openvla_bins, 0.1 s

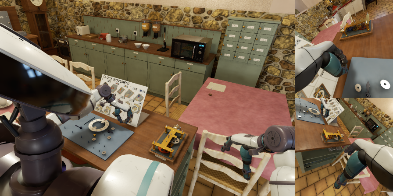R 363 260 743, -3 87 50, -21 -49 84, 119, tips 21 -14 152, 30 130 154, 6 130 155. L -161 152 1224, -1 86 51, -99 5 -10, 13, tips 22 -41 153, 34 -75 155, 9 -75 155. Base. Camera 837, 3 -86 -50

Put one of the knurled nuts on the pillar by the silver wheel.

128 128 128 128 128 128 255 128 128 128 128 128 128 128 128 128 144 122 120 129 120 124 0 128 128 128 128 128 128 128 128 128 128 128 128
